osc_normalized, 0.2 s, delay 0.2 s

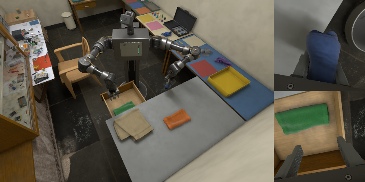R 526 -183 912, 0 0 -100, 45 -89 0, 66. L 368 393 871, 0 1 -100, -73 -68 0, 30. Base. Camera 1220 -4 2038, -56 3 -83, 5 100 1

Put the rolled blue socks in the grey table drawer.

[0.000, 0.000, 0.000, 0.000, 0.000, 0.000, -0.21, 0.021, -0.196, -0.007, 0.004, 0.003, -0.044, 0.46, 0.000, 0.000, 0.000]
